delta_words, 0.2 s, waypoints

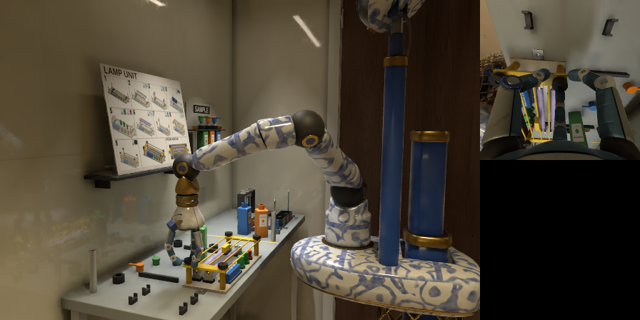R -139 354 995, 1 100 0, -69 1 73, 35, tips 0 -27 147, 21 12 146, -22 13 147. Base. Camera 430, 0 8 100, 100 0 0

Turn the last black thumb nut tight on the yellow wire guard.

R right 1 away 4 ccw 28 close 2t500502499i500500500m500500500 B500501501
